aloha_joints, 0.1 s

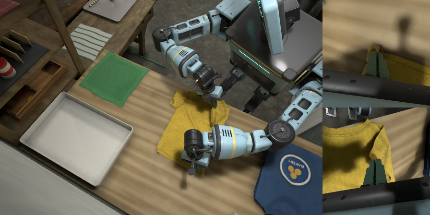R joints 109 31 -77 120 95 -75 69, 378 -3 86, -17 45 -88, -27 84 48, 2. L joints 121 8 -98 53 77 -99 -114, 651 158 42, 2 40 -92, 37 -85 -36, 2. Torso joints 340. Base. Camera 931 161 991, -34 -32 -89, -74 67 4
[2.117, 0.144, -1.706, 0.931, 1.345, -1.731, -1.986, 0.02, 1.901, 0.533, -1.339, 2.092, 1.662, -1.306, 1.203, 0.02, 0.340, 0.000, 0.000, 0.000]

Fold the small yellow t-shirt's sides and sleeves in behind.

[2.110, 0.108, -1.721, 0.890, 1.332, -1.735, -1.986, 0.00, 1.863, 0.591, -1.337, 2.092, 1.668, -1.278, 1.124, 0.00, 0.340, 0.000, 0.000, 0.000]
